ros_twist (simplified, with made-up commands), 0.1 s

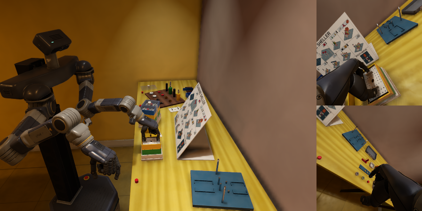R 546 -506 242, 3 -24 -97, 99 14 -1, 39, tips 15 9 124, 15 84 125, 6 43 74, -10 40 66, -22 39 60. L 608 -102 118, -1 1 -100, -96 -27 1, 33, tips 15 -14 124, 15 -80 126, 6 -45 63, -11 -43 56, -22 -42 51. Base. Camera 847 -990 795, -19 87 -46, 98 20 -2

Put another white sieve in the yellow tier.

right_twist: {linear: {x: 0.000, y: 0.000, z: 0.000}, angular: {x: 0.00, y: 0.00, z: 0.00}}
right_gripper: {position: 0.039}
right_thumb: {thumb_x: 0.000, thumb_y: 0.000, thumb_z: 0.000}
right_index: {index_x: 0.000, index_y: 0.000, index_z: 0.000}
right_middle: {middle_x: 0.000, middle_y: 0.000, middle_z: 0.000}
right_ring: {ring_x: 0.000, ring_y: 0.000, ring_z: 0.000}
right_little: {little_x: 0.000, little_y: 0.000, little_z: 0.000}
left_twist: {linear: {x: 0.000, y: 0.004, z: -0.056}, angular: {x: 0.00, y: 0.00, z: 0.00}}
left_gripper: {position: 0.017}
left_thumb: {thumb_x: 0.000, thumb_y: 0.000, thumb_z: 0.000}
left_index: {index_x: 0.000, index_y: 0.000, index_z: 0.000}
left_middle: {middle_x: 0.000, middle_y: 0.000, middle_z: 0.000}
left_ring: {ring_x: 0.000, ring_y: 0.000, ring_z: 0.000}
left_little: {little_x: 0.000, little_y: 0.000, little_z: 0.000}
cmd_vel: {linear: {x: 0.000, y: 0.000}, angular: {z: 0.00}}
